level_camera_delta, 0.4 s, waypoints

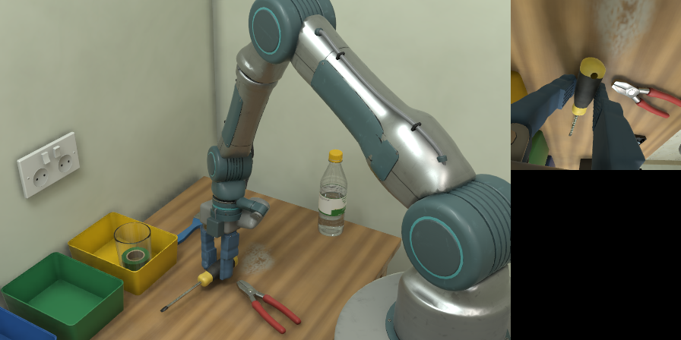R -68 867 1072, -6 98 -17, 76 -7 -64, 33. Camera 900, 0 50 87, 100 0 0

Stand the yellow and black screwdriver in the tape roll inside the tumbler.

R481374511542494469490
